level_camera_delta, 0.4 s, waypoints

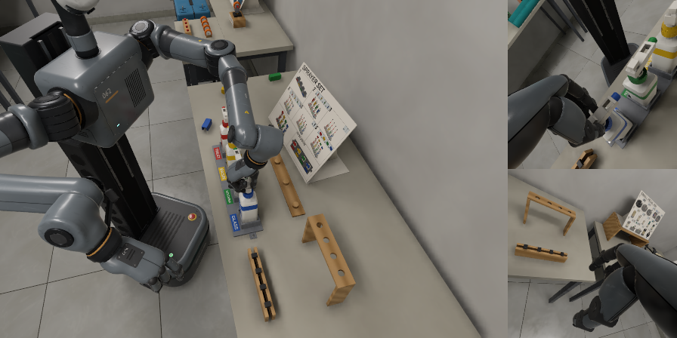R -205 646 252, 0 100 0, 96 0 -29, 51, tips 17 1 123, 28 93 125, 6 44 75, -13 40 66. L -21 757 573, 24 97 -3, 97 -24 -8, 15, tips 20 -30 124, 25 -64 125, 6 -60 124, -14 -43 56. Base. Camera 1720, 0 76 65, 100 0 0

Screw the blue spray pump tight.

R558556544500487500473t500519485i498481484m500500501r500500500 L503459514498494501510t499506499i500493499m500493500r500501502 B500500500
